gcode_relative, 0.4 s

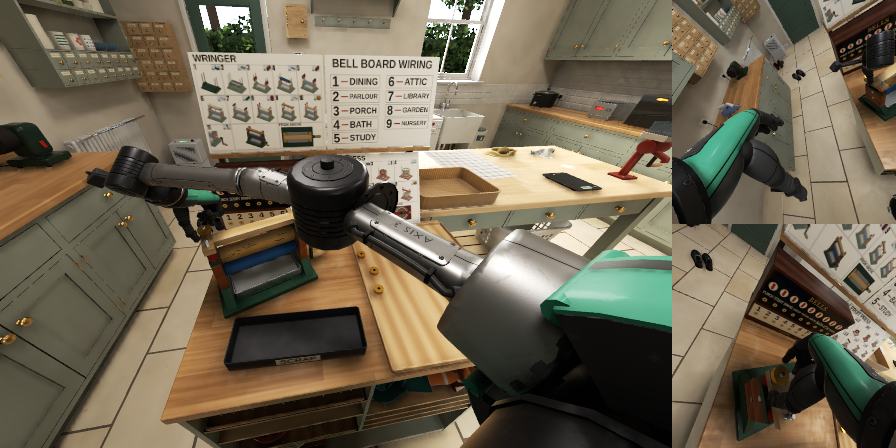R 634 22 228, 0 0 -100, 80 -60 0, 31, tips 15 15 124, 15 79 125, 6 43 74, -10 40 65, -22 39 59. L 419 338 505, 0 0 -100, -100 0 0, 96, tips 15 12 123, 21 -106 124, 4 -106 125, -13 -107 122, -28 -104 102. Base. Head -29 35. Camera 90 -43 573, 70 -40 -59, -49 -87 1

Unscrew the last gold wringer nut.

T1 G91 G1 X0.0 Y0.0 Z0.0 A0.0 B0.0 C0.0 S21.9
T1 M100 (thumb) 0.2 5.6 0.0
T1 M100 (index) 0.1 -6.6 0.0
